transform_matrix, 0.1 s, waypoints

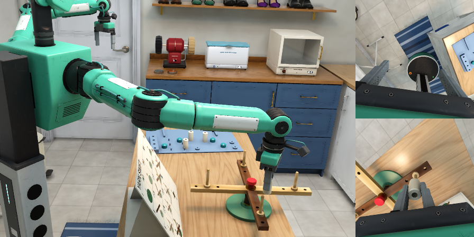R 174 -901 208, 0 0 -100, -98 -22 0, 25. L 568 251 431, 0 0 -100, 0 -100 0, 110. Base. Camera -814 -1265 818, 75 55 -37, 60 -80 4
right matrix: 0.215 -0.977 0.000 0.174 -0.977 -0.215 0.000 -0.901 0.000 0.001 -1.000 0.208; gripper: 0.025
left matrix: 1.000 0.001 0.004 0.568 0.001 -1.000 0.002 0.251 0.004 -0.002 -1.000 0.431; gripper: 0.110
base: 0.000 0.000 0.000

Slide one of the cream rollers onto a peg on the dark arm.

right matrix: 0.202 -0.979 0.002 0.170 -0.979 -0.202 0.004 -0.892 -0.003 -0.003 -1.000 0.200; gripper: 0.001
left matrix: 1.000 0.001 0.002 0.568 0.001 -1.000 0.003 0.251 0.002 -0.003 -1.000 0.431
